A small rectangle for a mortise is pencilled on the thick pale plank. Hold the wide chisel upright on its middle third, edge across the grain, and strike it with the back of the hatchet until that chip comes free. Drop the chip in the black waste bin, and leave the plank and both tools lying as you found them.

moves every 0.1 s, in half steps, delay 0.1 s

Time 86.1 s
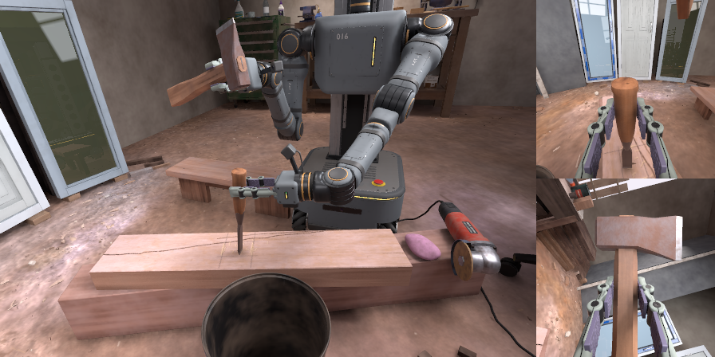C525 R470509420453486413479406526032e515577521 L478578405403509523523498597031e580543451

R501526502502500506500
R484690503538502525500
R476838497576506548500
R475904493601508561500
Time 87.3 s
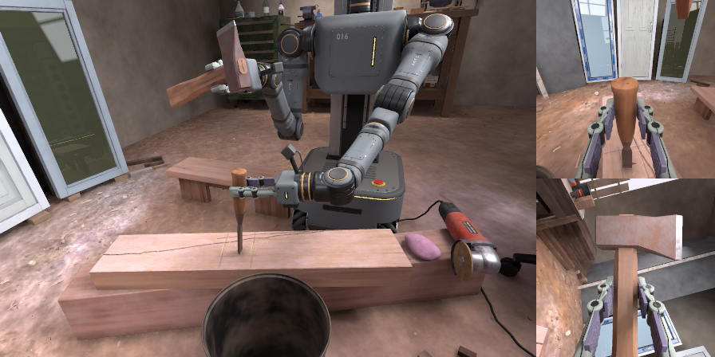C525 R470510420453487413480405525032e515577522 L478578405403509523523498597031e580543451

R501508502498500501500
R486674502534502524500
R476824497573506545500
R475904493601508561500
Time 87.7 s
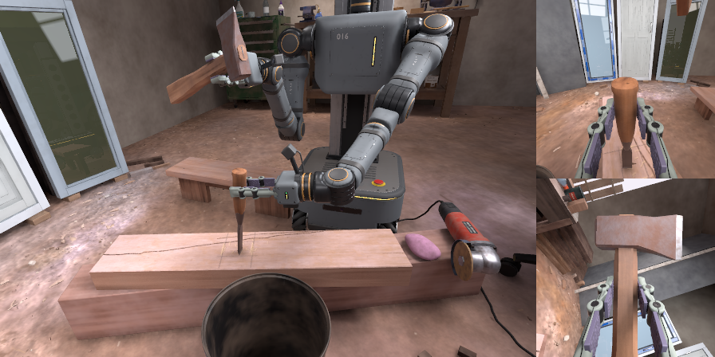C525 R468527419454493412488402515032e513578533 L478578405403509523523498597031e580543451

R489764499568504542500
R504504510499498498500
R510326518464494462500
R514244509447494461500
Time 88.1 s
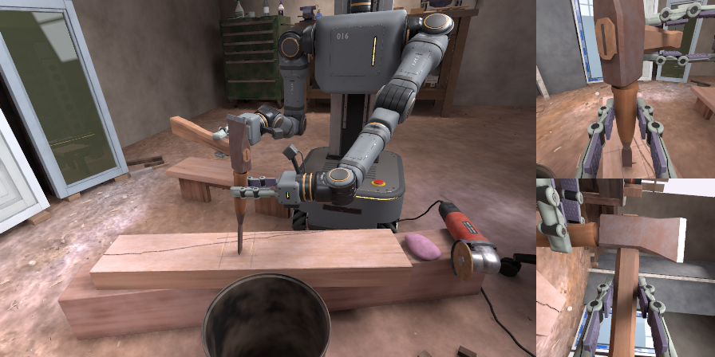C525 R467553419452505412500400494033e518578543 L478578405403509523523498597031e580543451

R522236507440494467500
R521282503451496474500
R518328500460496479500
R514368498470498484500
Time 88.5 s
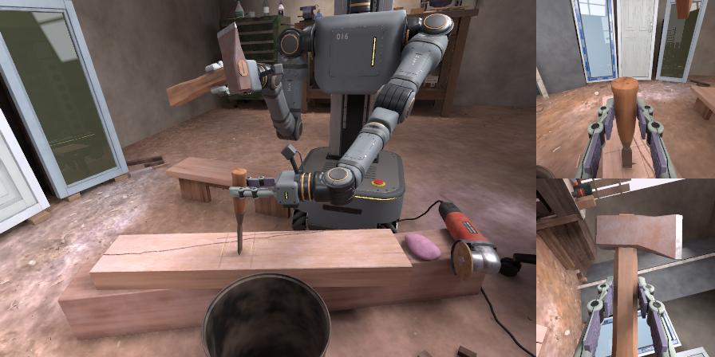C525 R470511420454487412480405524032e514577523 L478578405403509523523498597031e580543451

R503492500496500501500
R487656503530502522500
R476812500568506544500
R475902493598508561500
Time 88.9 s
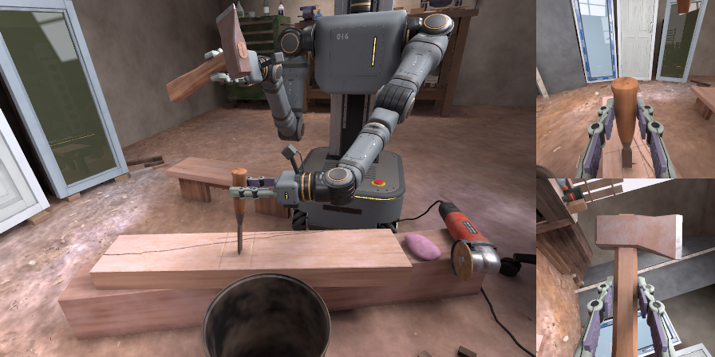C525 R468525419454492412488402515032e513578532 L478578405403509523523498597031e580543451

R489786496
R504530507507500502500
R512328516458494467500
R513248512444492456500
